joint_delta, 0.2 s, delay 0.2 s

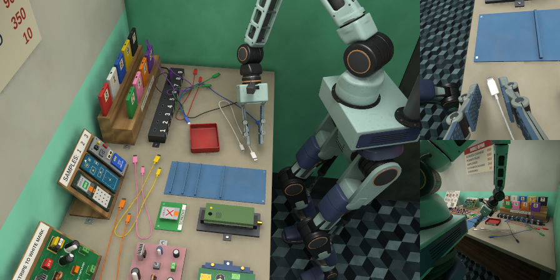R joints 56 44 25 129 29 33 30, 342 -21 64, 5 62 -78, 100 -4 3, 32. Torso joints 398. Base. Camera 667 921 1044, -13 -69 -71, -98 18 0

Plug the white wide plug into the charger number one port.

R487544488487503486503500 B500500500
